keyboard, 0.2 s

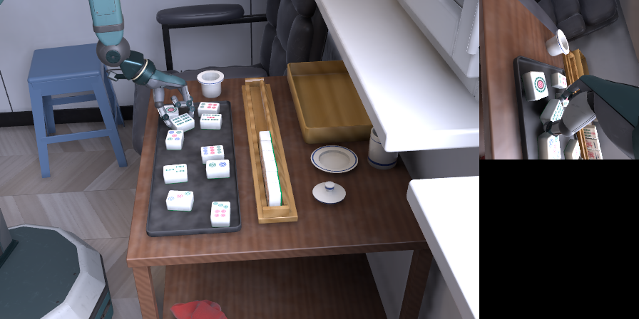R -170 740 1199, 25 92 -31, 80 -1 60, 31, tips 15 14 124, 15 77 125, 6 44 67. Camera 779, -2 59 81, 100 3 0

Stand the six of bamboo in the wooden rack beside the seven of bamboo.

> d3 r4 s2 i11 e16 j6 x15
